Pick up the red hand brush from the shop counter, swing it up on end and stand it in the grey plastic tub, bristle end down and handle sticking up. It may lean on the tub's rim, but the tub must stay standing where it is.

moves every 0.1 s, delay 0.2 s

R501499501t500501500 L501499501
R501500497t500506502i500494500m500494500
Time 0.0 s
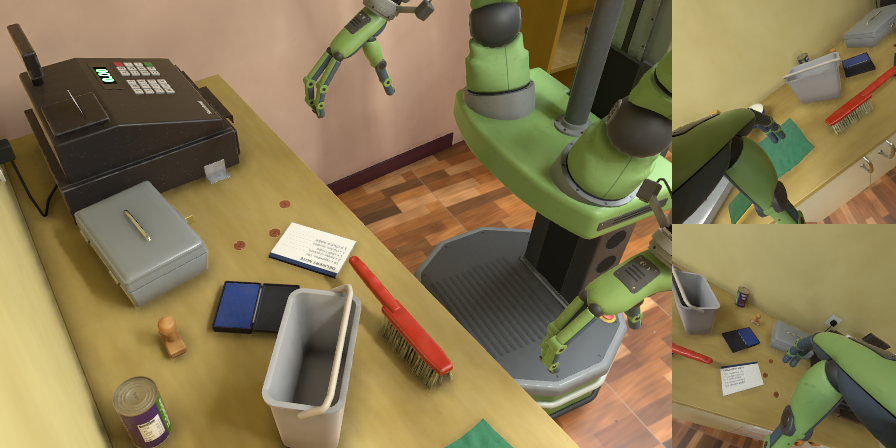C543 R505645485500600500409500459118t515472641i523610644m506610644e567569583 L581665371500600500591500541118t515527641i523390644m506390644e649573454

R502502489499499502500t500511502i500488500m500488500
R503505480498499503500t500511504i500488500m500488500
R503508472498498504500t500512501i500488500m500488500
R504510466498498504500t500510500i500488500m500488500
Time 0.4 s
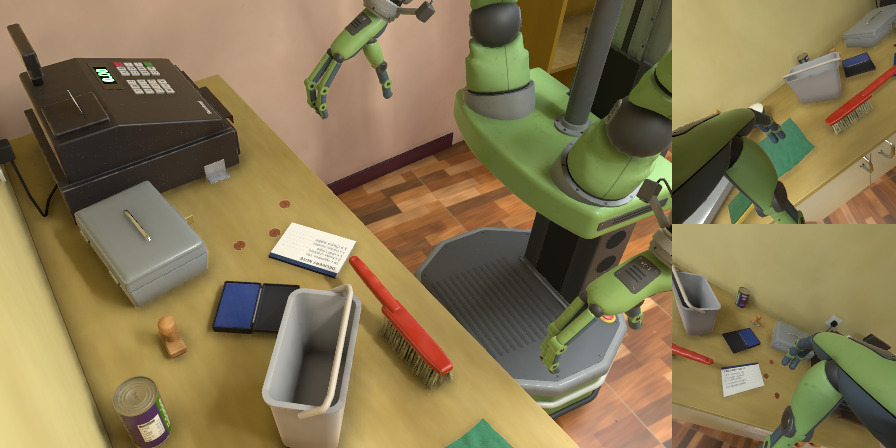C543 R505645483499600500409499458102t515482644i523599644m506600644e567569581 L581665371500600500591500541118t515527641i523390644m506390644e649573454

R504512461497498505500t500506498i500488500m500488500
R505514457497498506500t500505499i500488500m500488500
R505517455496497506500t500506501i500488500m500488500
R505520454496497507500i500495500m500495500
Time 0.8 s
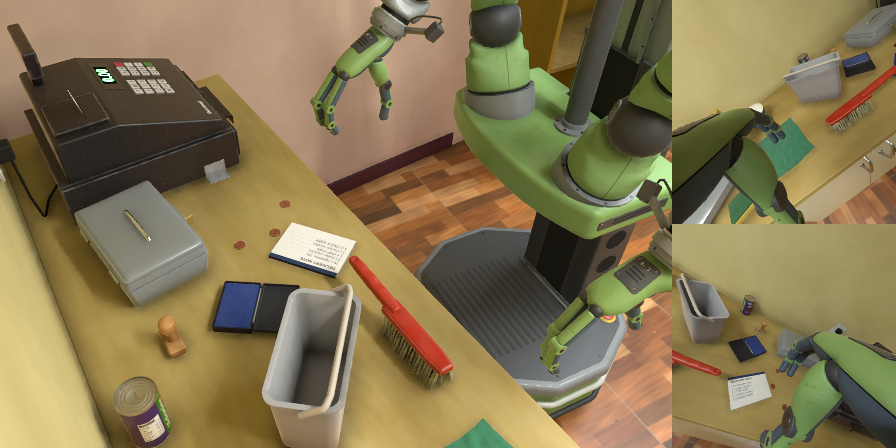C543 R507650469494600497410493456079t515489646i523583644m506583644e568571571 L581665371500600500591500541118t515527641i523390644m506390644e649573454

R505522454496497507500t500508499i500496500m500495500
R505523454496497507500t500506500i500498500
R505525455496497507500
R505527456496497507500t500505501
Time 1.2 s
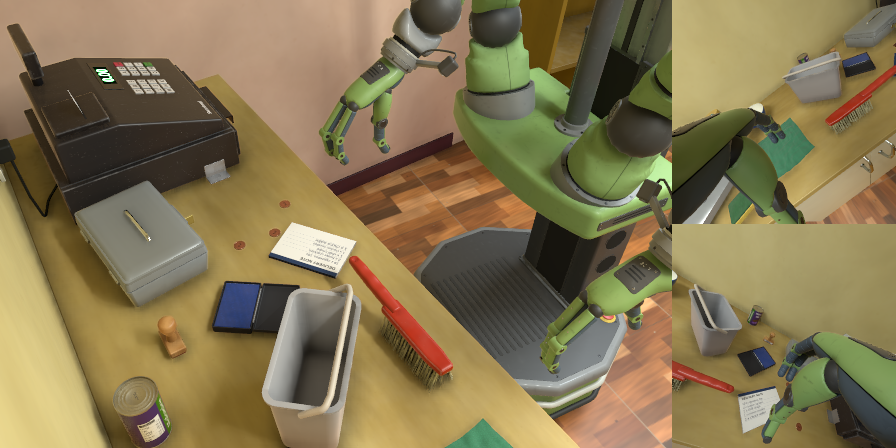C543 R508656456488599493412486454064t515499645i523577644m506577644e571575559 L581665371500600500591500541118t515527641i523390644m506390644e649573454

R505529458497497507500t500501500i500499500
R505531460496497507500t500505501i500497499m500498499
R505533461496497507500t500503500i500500499m500500499
R504535466496497508500t500504501i500498500m500499500
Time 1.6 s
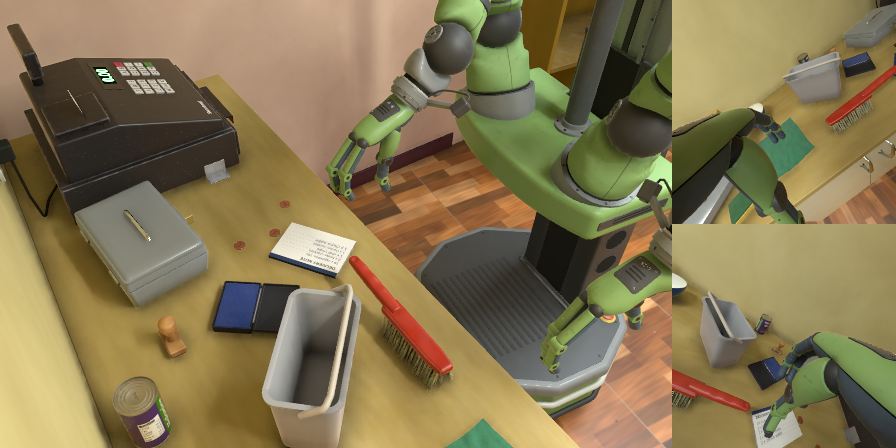C543 R509664442481598489415478452058t515503645i523576644m506576644e575581546 L581665371500600500591500541118t515527641i523390644m506390644e649573454

R504535469496497508500t499500500i500502501m500501501
R503534476496497507500
R503532481497497506500
R503528487497498504500
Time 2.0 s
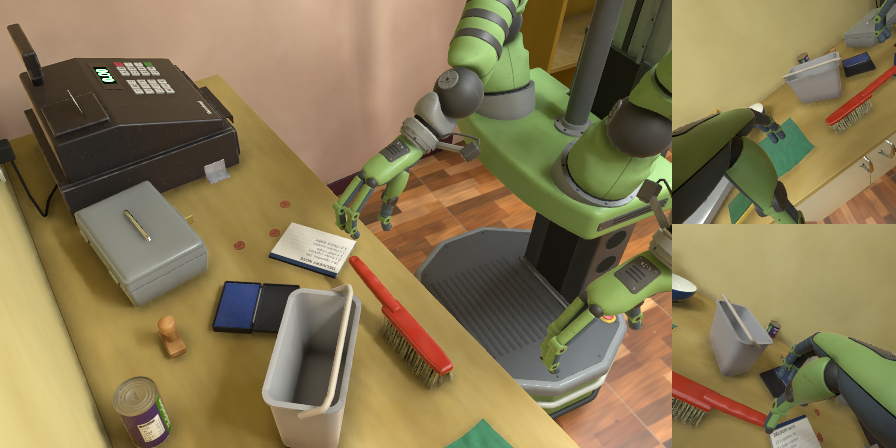C543 R511676431474595484419469450056t515505646i523576644m506576644e582589534 L581665371500600500591500541118t515527641i523390644m506390644e649573454

R502523492
R501516495
R500509498
hold
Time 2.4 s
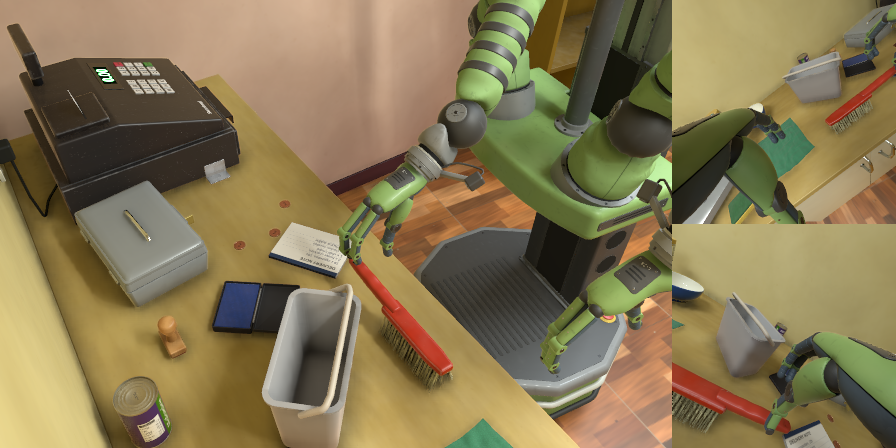C543 R511683428471594481420466450056t515505646i523576644m506576644e588595527 L581665371500600500591500541118t515527641i523390644m506390644e649573454

R501501501
hold
hold
hold
hold
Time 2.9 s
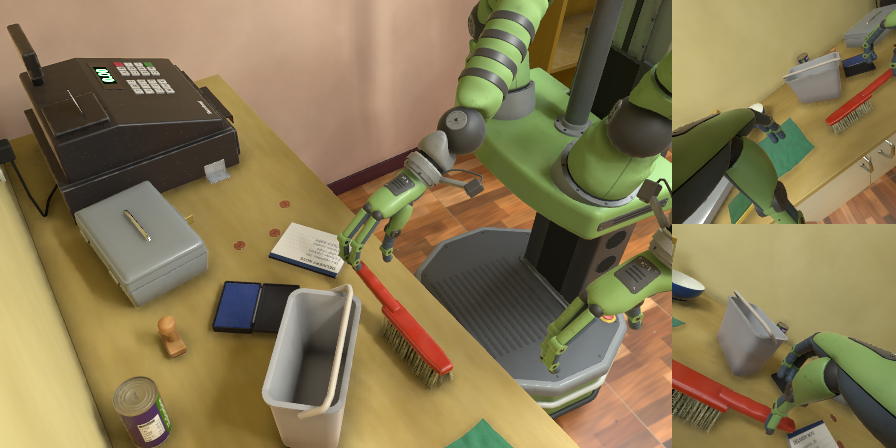C543 R511684427471594481420466450056t515505646i523576644m506576644e588596526 L581665371500600500591500541118t515527641i523390644m506390644e649573454

R501498502
hold
hold
R501498502
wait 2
R501510502500500501500t500503500i500496500m500496500
R501522501500500502500t500505501i500494500m500495500
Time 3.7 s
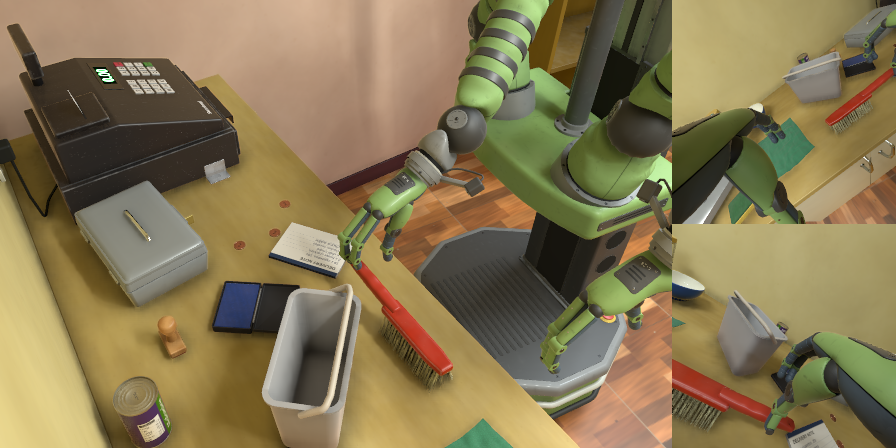C543 R511684428471594481420466450056t515505646i523576644m506576644e588596526 L581665371500600500591500541118t515527641i523390644m506390644e649573454

R501533501m500495500
R500536501499500502500i500498499m500499499
R500531501t500510501i499494498m500497499
R500525502t500502500i500499500m500499500
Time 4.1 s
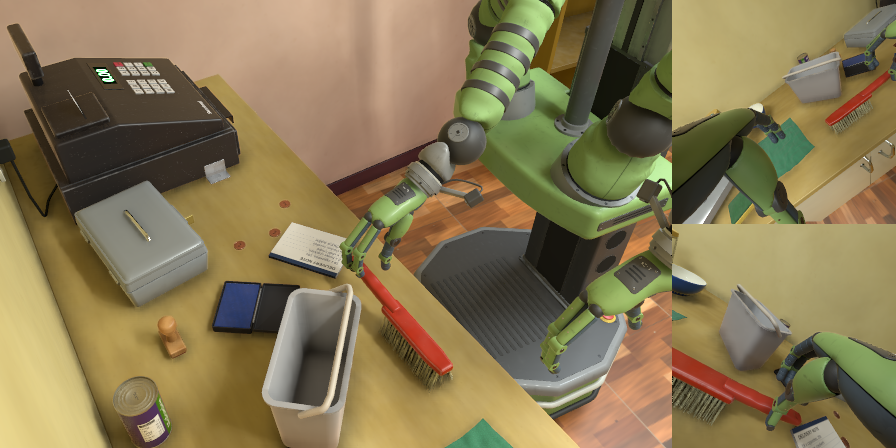C543 R511694427470593481421464450046t515510647i523570644m506571643e594602521 L581665371500600500591500541118t515527641i523390644m506390644e649573454

R500515501t500504500i500496500m500497500
Rt500497499i501502501m500500501
hold
Rt500501499i500498500m500498500
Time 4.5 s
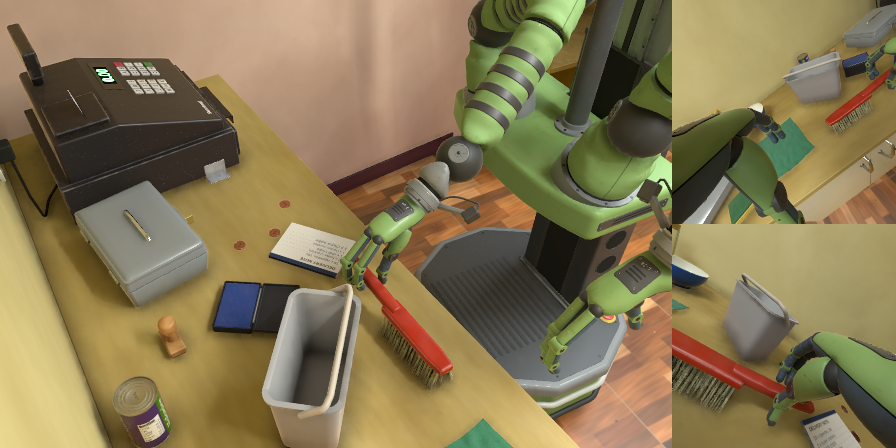C543 R511699427469593481421464450040t515513647i523568644m506569644e599608517 L581665371500600500591500541118t515527641i523390644m506390644e649573454

Rt500505500i500495500m500495500
Rt500505500m500495500
Rt500505500i500496500m500495500
R501499502t500505500i500495500m500495500
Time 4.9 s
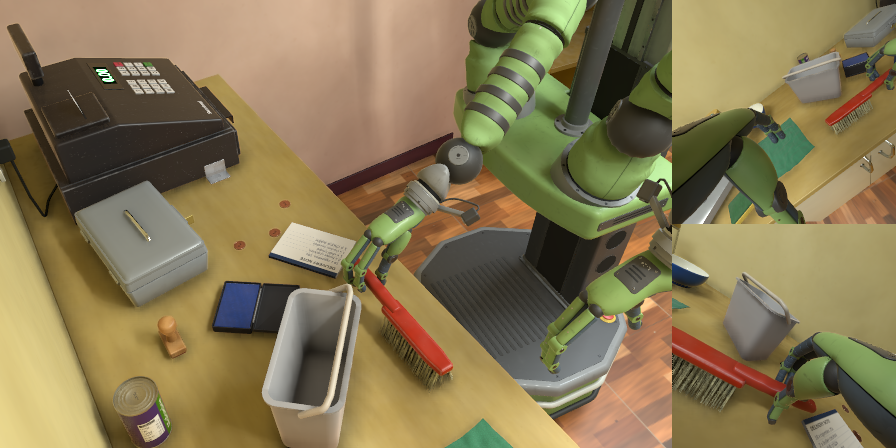C543 R511699427469593480421464450031t515518647i523564644m506565644e599608517 L581665371500600500591500541118t515527641i523390644m506390644e649573454

Rt500505500m500495500
Rt500505500i500495500m500495500
Rt500501500i500499500m500499500
Rt500512500i499493497m500497498
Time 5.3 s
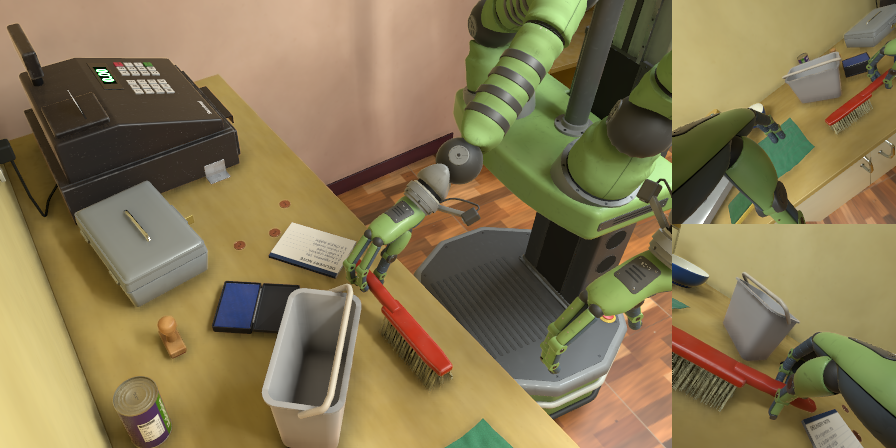C543 R511699427469593480421464450023t515522647i523560644m506560644e599608517 L581665371500600500591500541118t515527641i523390644m506390644e649573454

Rt501524499i498486494m500493496
Rt502533497i497482492m500490495
Rt502530497i497482492
Rt502531497i497479492m500488495
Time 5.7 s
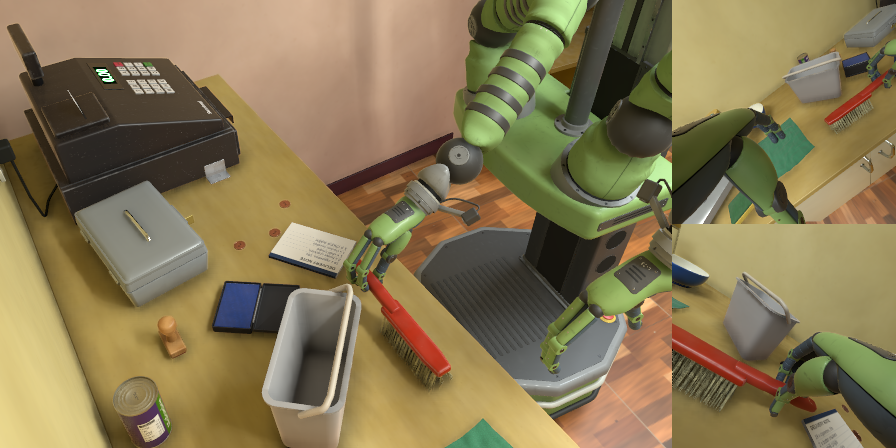C543 R511699427469593481421464450020t515526647i523560644m506560644e599608517 L581665371500600500591500541118t515527641i523390644m506390644e649573454

hold
hold
R500487500501499502500
R500474499502498504500
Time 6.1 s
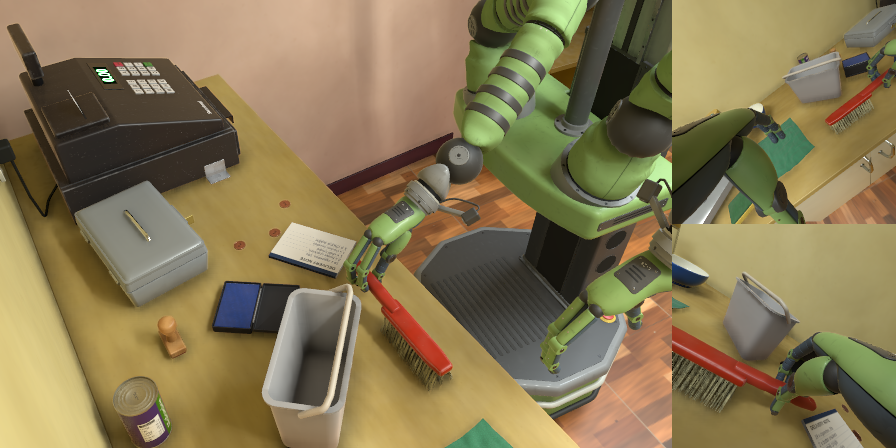C543 R511699427469593481421464450019t514527647i524560644m507561644e599608517 L581665371500600500591500541118t515527641i523390644m506390644e649573454

R499457498503497507500
R499445497504496509500e486471522
R498435495505496511500e485470524
R497428494506496512500t506530497m499487495
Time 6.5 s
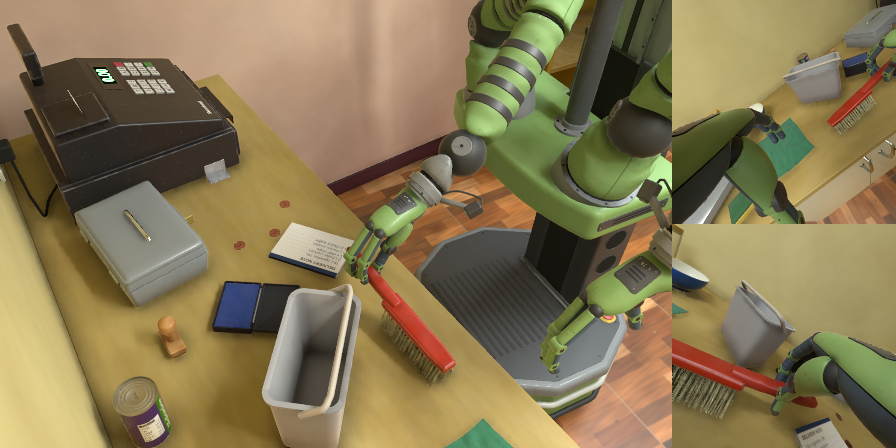C543 R510690427464592482425460447019t513526647i524559644m507561644e597603521 L581665371500600500591500541118t515527641i523390644m506390644e649573454

R496425494506495513500
R495424493507495514500
R494425492507494516500
R493426491508494517500
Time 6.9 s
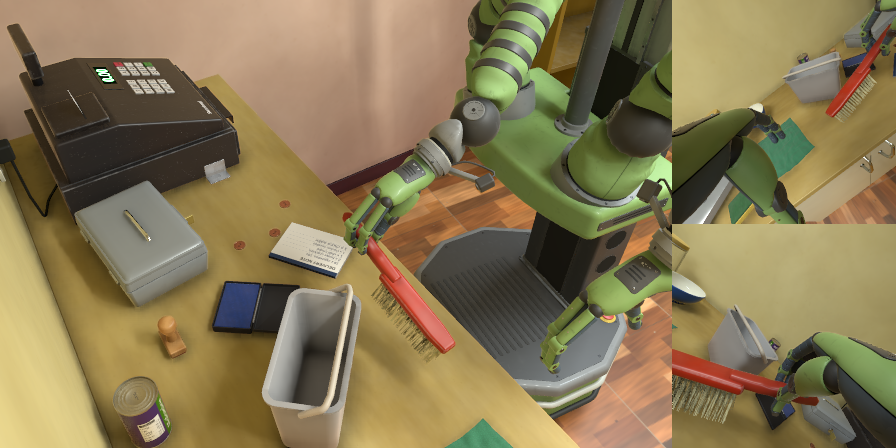C543 R508665424451586487435453440019t513526647i524559644m507561644e593594528 L581665371500600500591500541118t515527641i523390644m506390644e649573454

R492427490508494518500
R491428489509493519500t507531497
R490431488509493520500
R489435487510493521500
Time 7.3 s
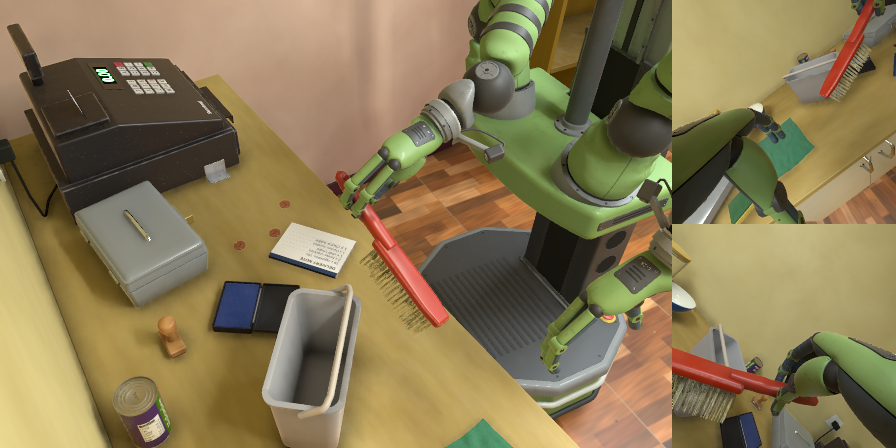C543 R505642421436576490449448432019t514526647i524559644m507561644e591591531 L581665371500600500591500541118t515527641i523390644m506390644e649573454

R489442486510492522500
R489448485510492522500
R490455485510492523500
R491461485510492523500
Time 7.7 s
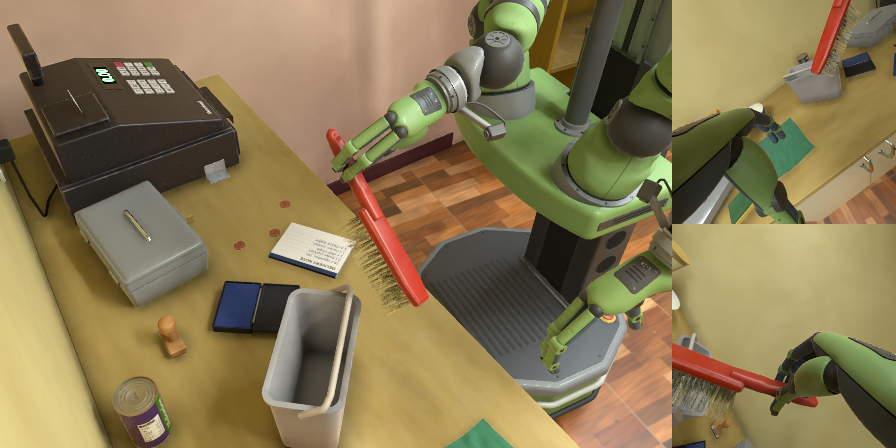C543 R501626417422562491465446424019t514526647i524559644m507560644e589592530 L581665371500600500591500541118t515527641i523390644m506390644e649573454

R491468485510492523500
R492475484510492522500
R493481485510492522500
R495487485511492522500t507531496i496480491
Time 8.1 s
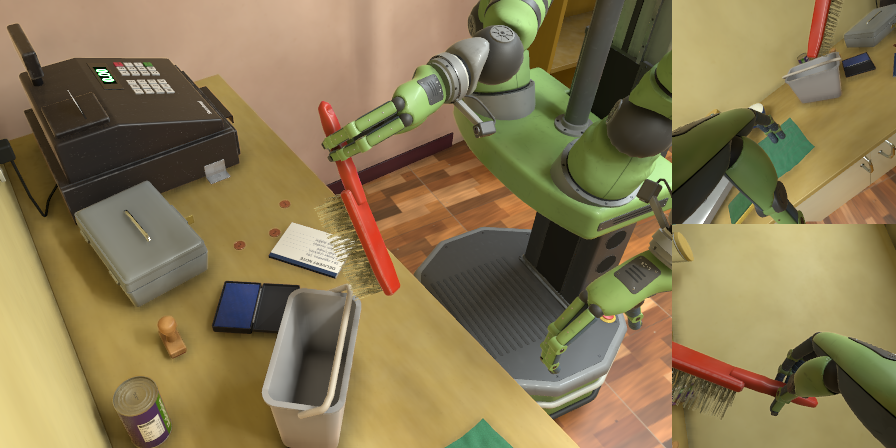C543 R497614411410542490485448416019t514526647i524559644m507560644e590595527 L581665371500600500591500541118t515527641i523390644m506390644e649573454

R496492485511492522500
R498497485511492522500
R499503486510492523500
R501508487510492522500
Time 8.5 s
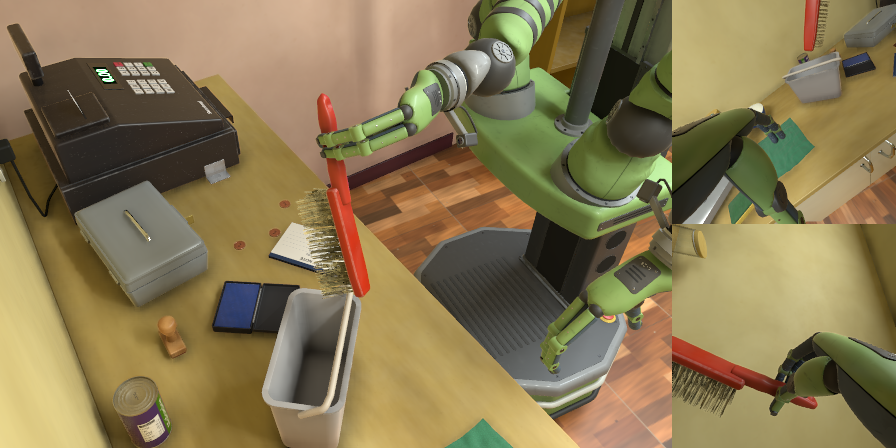C543 R495610405403519485506457410019t516526647i524559644m507560644e593601522 L581665371500600500591500541118t515527641i523390644m506390644e649573454

R503513488510492522500
R505515488510493520500
R506515490508494517500
R506513492507495514500
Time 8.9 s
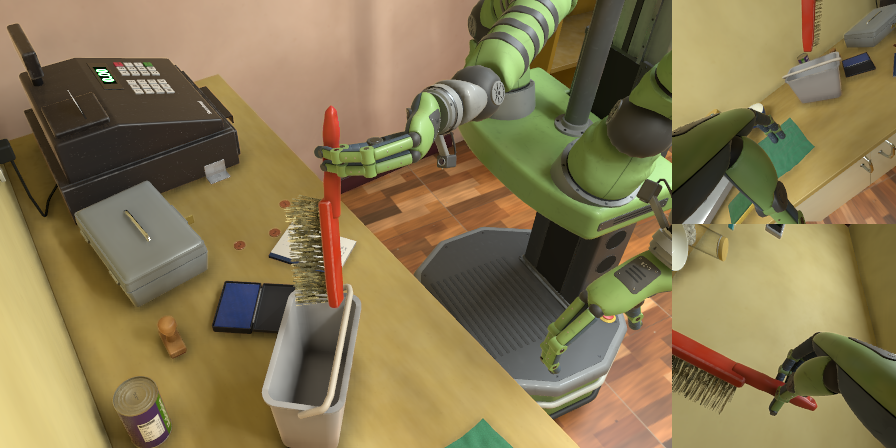C543 R496612401402500479520468407019t516526647i524559644m507560644e594605519 L581665371500600500591500541118t515527641i523390644m506390644e649573454

R504509496
R502505499502498505500
hold
R501499502
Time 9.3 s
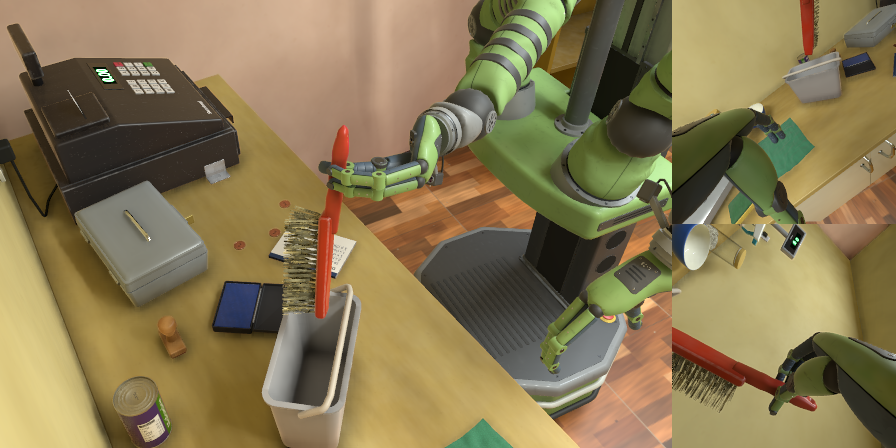C543 R497616398404489474528476407019t516526647i524560644m507560644e593607517 L581665371500600500591500541118t515527641i523390644m506390644e649573454

hold
hold
hold
R502508502
R503518503501499500500
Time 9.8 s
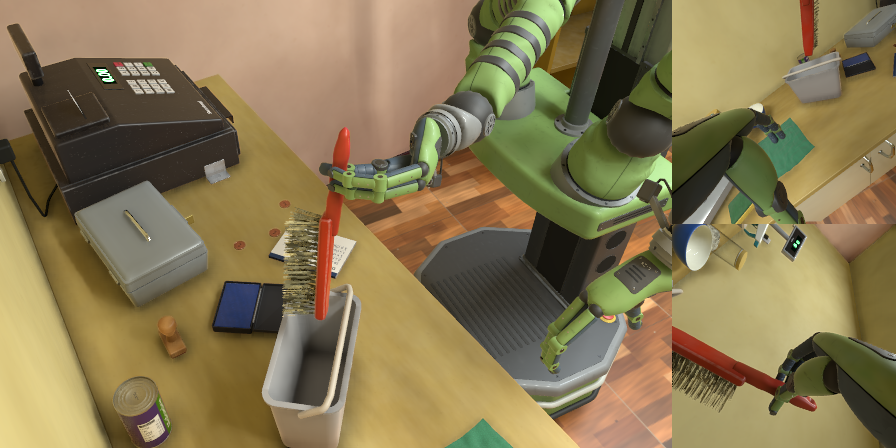C543 R498616398404489474528476407019t517526647i524560644m507560644e593606517 L581665371500600500591500541118t515527641i523390644m506390644e649573454

R503532503502498499500e501506496
R501542503503497498500t504531497m499489496e498507495
R499550503503497498500e496511493
R498555504502498498500e495514491
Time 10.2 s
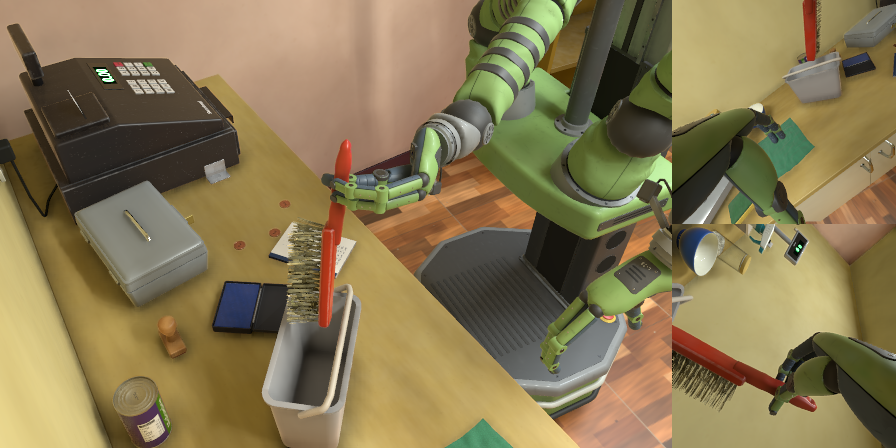C543 R498624399404490472529478407019t517526647i524560644m507560644e593607517 L581665371500600500591500541118t515527641i523390644m506390644e649573454

R498557506e496517489
R499557508e498519488
R500554509e499519489
R500548509500500500500e499519489
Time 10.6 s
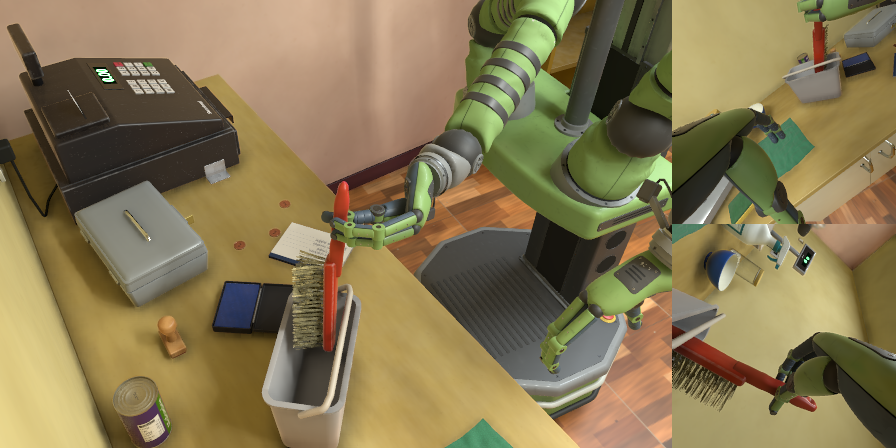C543 R497643400405493470531479407019t516526647i524560644m506560645e592612514 L581665371500600500591500541118t515527641i523390644m506390644e649573454

R500541507e499518490
R500532506e499516491
R500525504e499513493
R501518503e499510495
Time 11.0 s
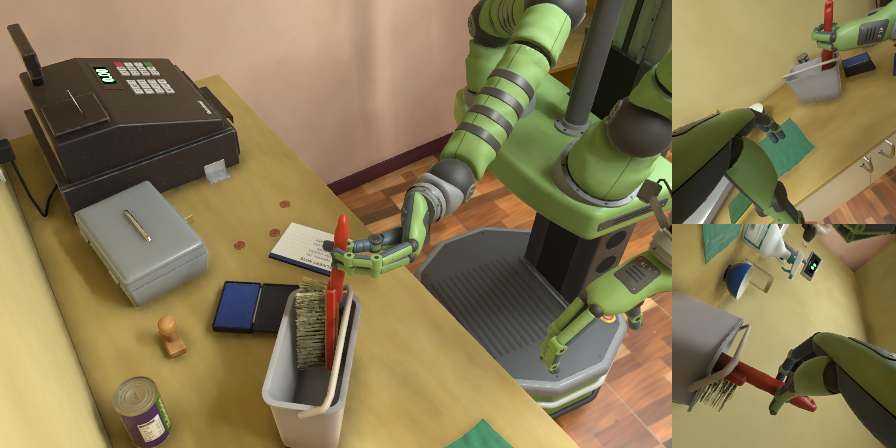C543 R497655401405493470531480407019t516526647i524560644m506560645e592617511 L581665371500600500591500541118t515527641i523390644m506390644e649573454

Rt503530497m499489495e500508496
R501505502
hold
hold
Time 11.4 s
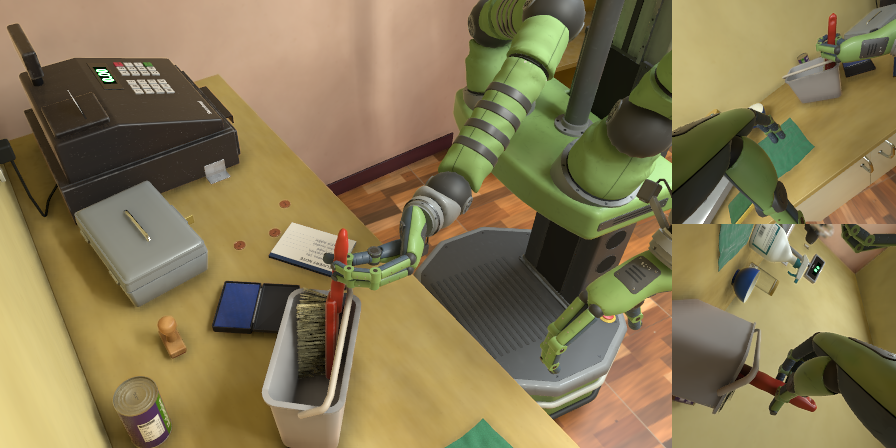C543 R497660402405493470531480407019t515526647i524560644m506560644e592620510 L581665371500600500591500541118t515527641i523390644m506390644e649573454

hold
Rt503523498i497484493m500492496
Rt501508500i499494498m500497499
Rt500499500i500501500m500501500
Rt500499500i500501500m500501500
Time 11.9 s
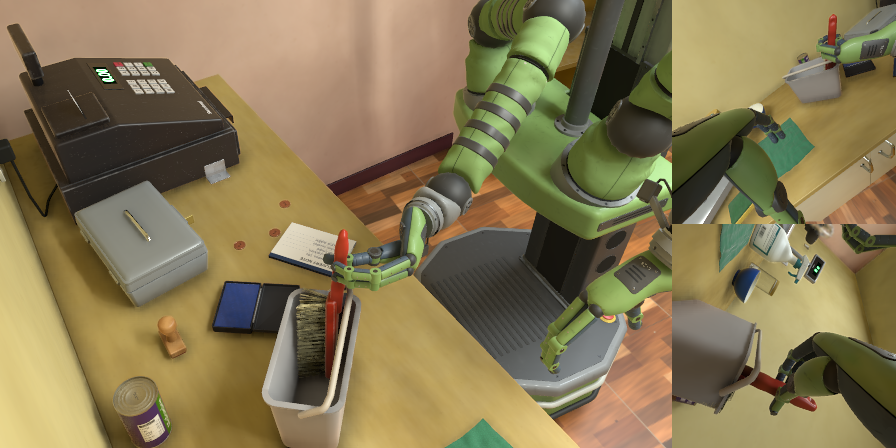C543 R497661402405493470531480407019t515526647i523560644m506560644e592620509 L581665371500600500591500541118t515527641i523390644m506390644e649573454

Rt500499500i500502500m500502500
Rt500498500m500502499
Rt500494500i500505499m500505499
Rt500489500i500507499m500507499
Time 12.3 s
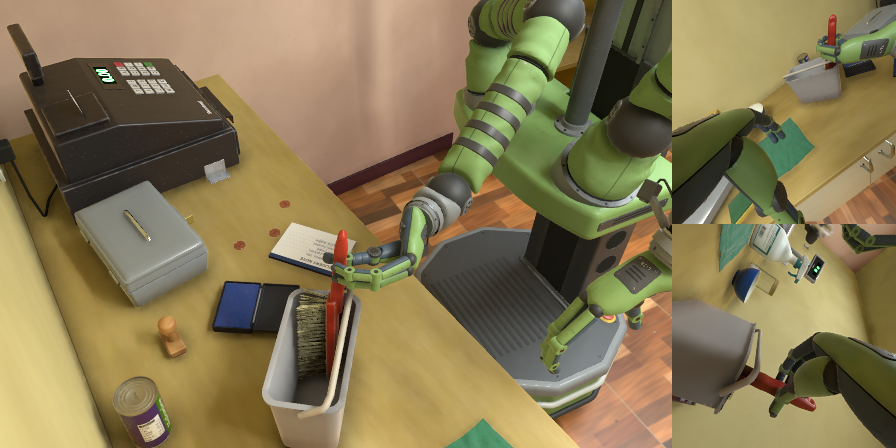C543 R497660402405493470531479407024t515523647i524563645m506562645e592620509 L581665371500600500591500541118t515527641i523390644m506390644e649573454

Rt500491500i500505500m500505500
Rt500495500
R502499501t500497499i500502500m500502500
R506497502t500492499i500507500m500508500
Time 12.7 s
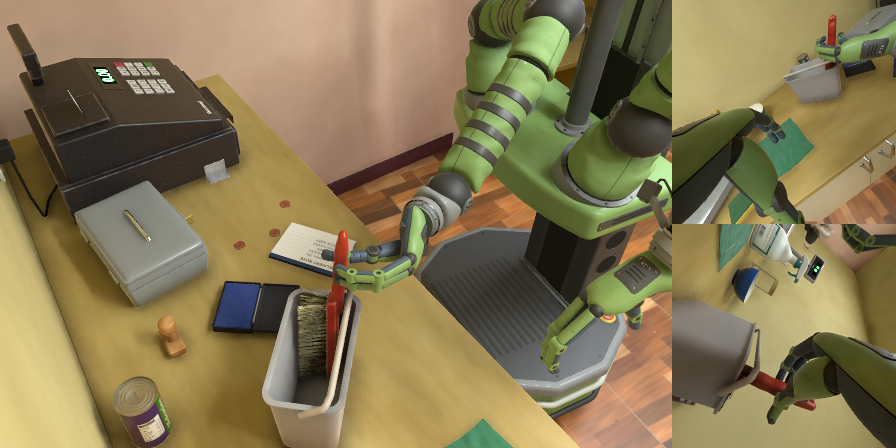C543 R497660402405493470531479407040t515513647i524569644m506569644e592620509 L581665371500600500591500541118t515527641i523390644m506390644e649573454

R513495503
R524490504
R535486505
R543483506e533483511
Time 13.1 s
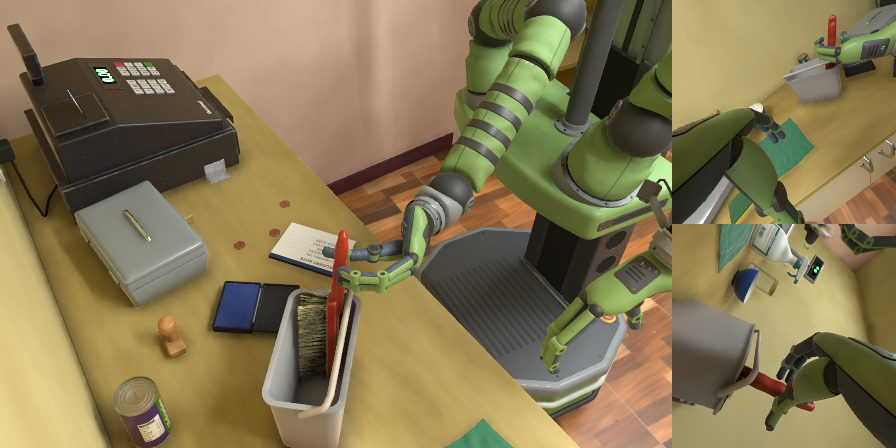C543 R499660402405493470531480407054t515506646i524575644m506576644e594618510 L581665371500600500591500541118t515527641i523390644m506390644e649573454

R548482507e537483513
R546483507e535485513
R540485506e530488512
R530489505e522491509
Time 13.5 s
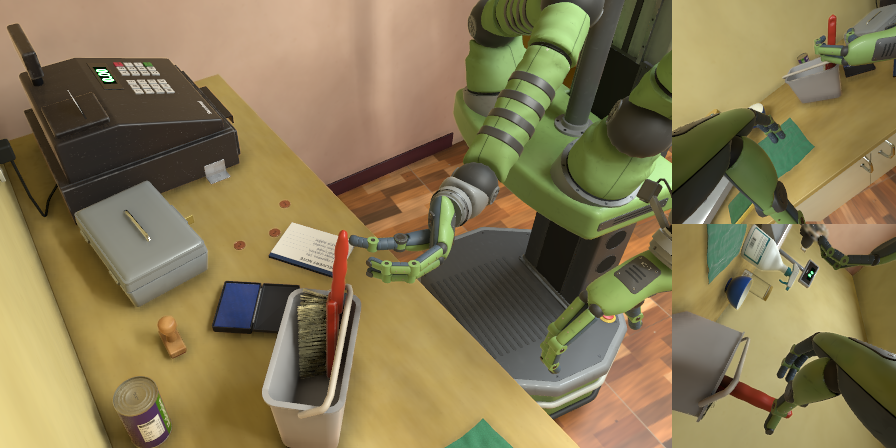C543 R512655404405493470531479407056t515505646i524576644m506577644e604613514 L581665371500600500591500541118t515527641i523390644m506390644e649573454

R520491504e515494506
R512495503e509497504
R506497502e505499502
Re502501501
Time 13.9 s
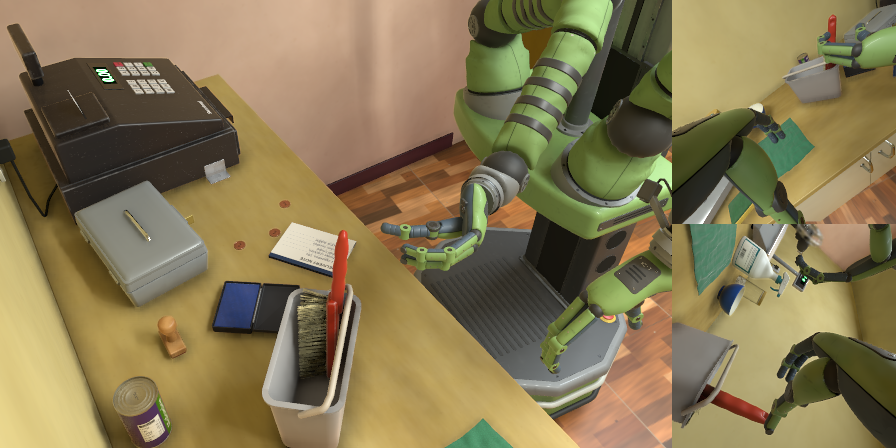C543 R521652406405493470531479407056t515505646i524576644m506577644e609610517 L581665371500600500591500541118t515527641i523390644m506390644e649573454

R501498502500500500500
hold
hold
hold
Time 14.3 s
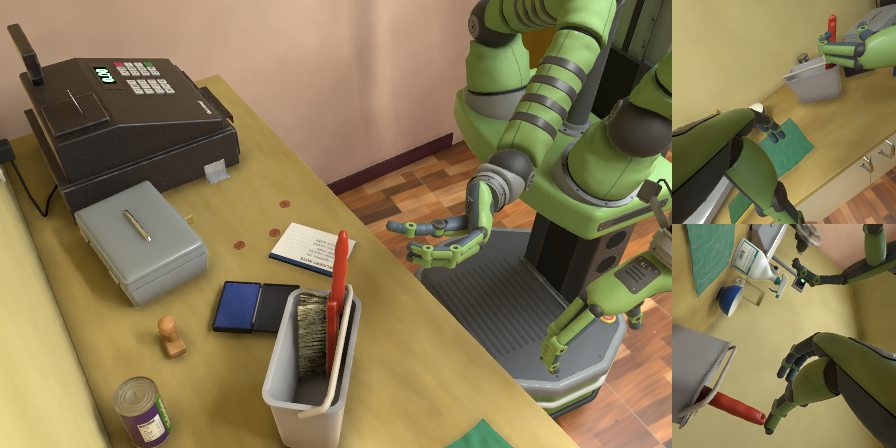C543 R522652406405493470531480407056t515505646i524576644m506577644e610610517 L581665371500600500591500541118t515527641i523390644m506390644e649573454

R500499501
hold
hold
hold
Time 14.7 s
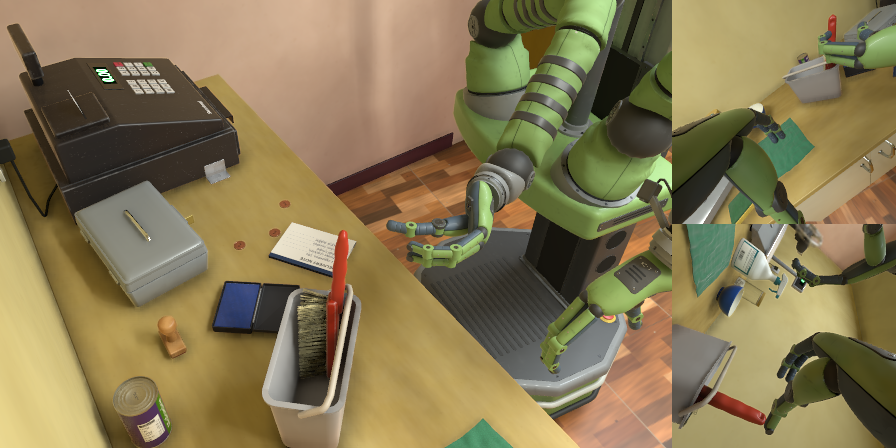C543 R522652406405493470531480407056t515505646i524576644m506577644e610610517 L581665371500600500591500541118t515527641i523390644m506390644e649573454

hold
hold
hold
hold
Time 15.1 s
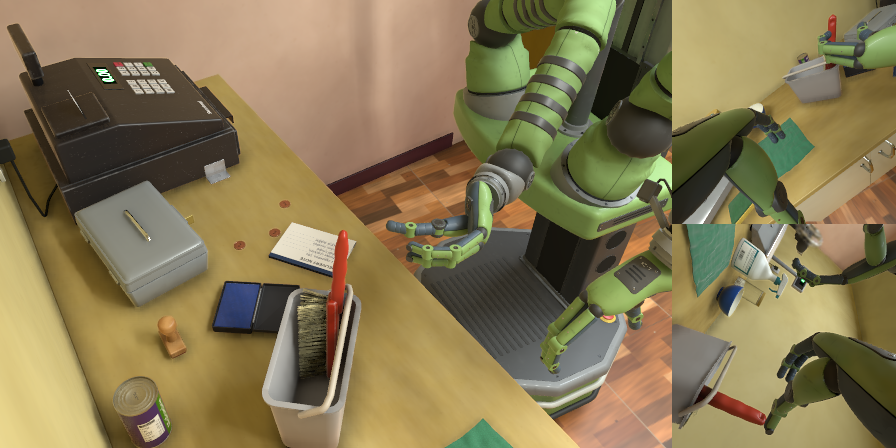C543 R521652406405493470531480407056t515505646i524576644m506577644e610610517 L581665371500600500591500541118t515527641i523390644m506390644e649573454

done
